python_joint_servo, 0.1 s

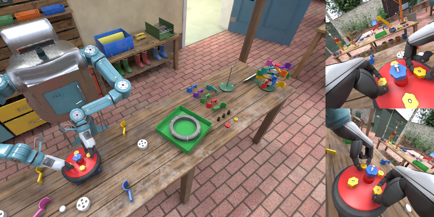R joints 77 51 -81 104 76 -44 25, 519 -136 103, -17 25 -95, 84 54 -1, 9, tips 14 32 124, 16 67 124, 7 44 70. L joints 79 15 -88 104 29 -86 111, 518 -28 104, 8 -29 -95, -96 -28 0, 10, tips 17 -30 124, 16 -66 124, 7 -44 70. Torso joints 241. Base. Camera 1161 55 946, -59 37 -72, 57 82 -4
right.servo_j([1.348, 0.887, -1.413, 1.811, 1.326, -0.776, 0.432])
right.gripper.move(0.009)
right.move_thumb(0.014, 0.032, 0.124)
right.move_index(0.016, 0.067, 0.124)
right.move_middle(0.007, 0.044, 0.070)
left.servo_j([1.373, 0.266, -1.534, 1.819, 0.498, -1.504, 1.939])
left.gripper.move(0.010)
left.move_thumb(0.017, -0.030, 0.124)
left.move_index(0.016, -0.066, 0.124)
left.move_middle(0.007, -0.044, 0.070)
torso.move(0.241)
base.move(0.000, 0.000, 0.000)

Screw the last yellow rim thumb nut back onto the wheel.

right.servo_j([1.349, 0.883, -1.413, 1.808, 1.322, -0.774, 0.437])
right.gripper.move(0.000)
right.move_thumb(0.018, 0.058, 0.114)
right.move_index(0.019, 0.046, 0.117)
right.move_middle(0.007, 0.044, 0.068)
left.servo_j([1.374, 0.270, -1.533, 1.819, 0.499, -1.500, 1.935])
left.gripper.move(0.000)
left.move_thumb(0.018, -0.057, 0.114)
left.move_index(0.019, -0.043, 0.116)
left.move_middle(0.007, -0.044, 0.067)
